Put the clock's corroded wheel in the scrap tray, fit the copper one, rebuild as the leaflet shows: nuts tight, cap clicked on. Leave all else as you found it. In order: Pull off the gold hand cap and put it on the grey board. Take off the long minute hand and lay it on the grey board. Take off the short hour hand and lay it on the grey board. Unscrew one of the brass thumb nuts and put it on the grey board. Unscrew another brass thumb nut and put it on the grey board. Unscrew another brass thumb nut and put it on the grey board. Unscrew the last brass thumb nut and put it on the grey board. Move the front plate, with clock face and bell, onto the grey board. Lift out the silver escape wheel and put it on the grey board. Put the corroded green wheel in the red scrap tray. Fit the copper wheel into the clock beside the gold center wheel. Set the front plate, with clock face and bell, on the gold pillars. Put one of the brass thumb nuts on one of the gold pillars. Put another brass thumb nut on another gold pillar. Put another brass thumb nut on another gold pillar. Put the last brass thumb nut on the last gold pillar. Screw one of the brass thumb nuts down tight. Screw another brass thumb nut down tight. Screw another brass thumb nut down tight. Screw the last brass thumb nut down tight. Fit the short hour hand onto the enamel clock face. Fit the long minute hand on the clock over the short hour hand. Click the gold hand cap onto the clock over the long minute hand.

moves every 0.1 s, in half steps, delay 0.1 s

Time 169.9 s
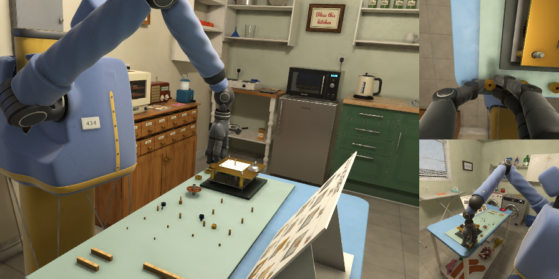C515 R518605568500600499455499411014t500480677i515516678m485516678e463459491

hold
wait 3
R498500501
hold
hold
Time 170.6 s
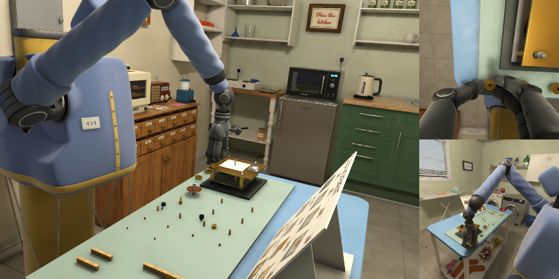C515 R518606568500600500455500411014t500480677i515516678m485516678e463459490

Rt500503499i500497499
Rt500501500i500499500m500499500
Rt500499500i500501500m500502500
Rt500497500i500503500m500503500
Rt500495500i500504500m500504500
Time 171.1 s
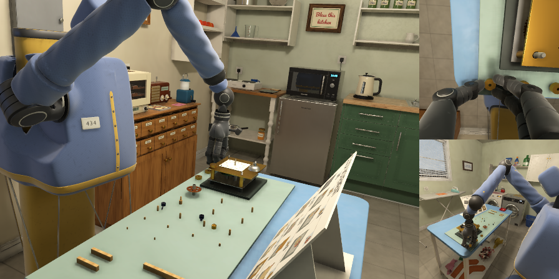C515 R518606568500600500455500411015t500479677i515517678m485517678e463459490

Rt500492500i500507500m500508500
Rt500491500i500507500m500508500
Rt500492501i500505500m500505500
R498498501t500499500
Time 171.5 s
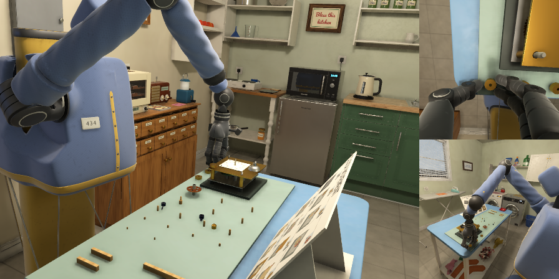C515 R518606568500600500455500411030t500472676i515524678m485524678e463459490

R498498501500502500500t500502500
R498492501t500503500
R498476501
R498464501500504500500
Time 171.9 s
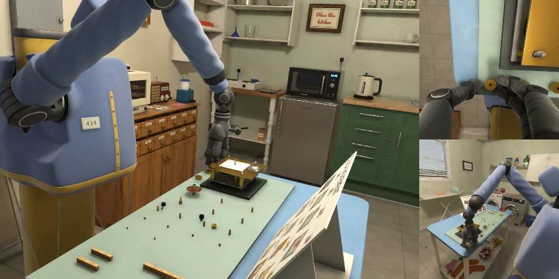C515 R518605568500600500454500411030t500472676i515525678m485525678e462458490

R497458499500512500500
R498460494500526500500e485486488
R498460489500546500500
R497462488500566500500
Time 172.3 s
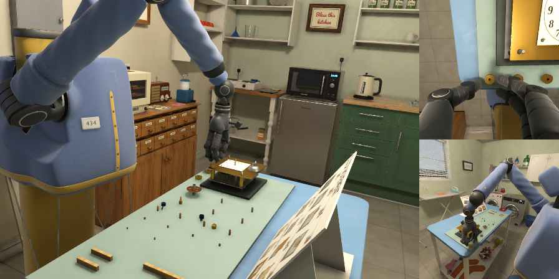C515 R517596567500600500442500419030t500473677i515525678m485525678e459455487

R497464483498582501500
R498466478498592501500e497512457
R496470474498596501500e497514454
R495472473500596500500e498518452
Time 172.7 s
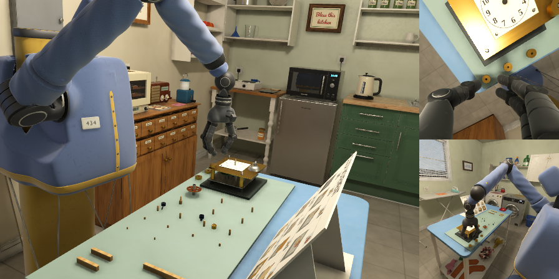C515 R517590563500600500408500460030t500473677i515525678m485525678e458457480

R495476470498596501500e498520452
R496480467498598501500e499522453
R495484465497596499500e499522453
R495484465497598499500e499522453
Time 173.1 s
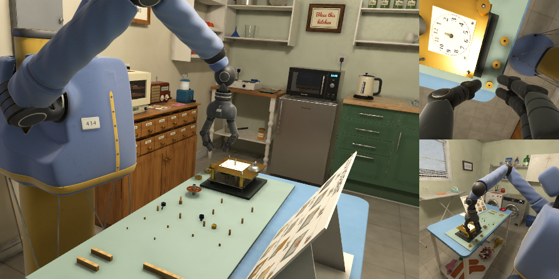C515 R516584555500600501409499541030t500473677i515525678m485525678e457462466

R494486464498596501500e497524454
R494488464498598501500e496524455
R494490464498596501500e497524457
R495490465498596501500e495524458
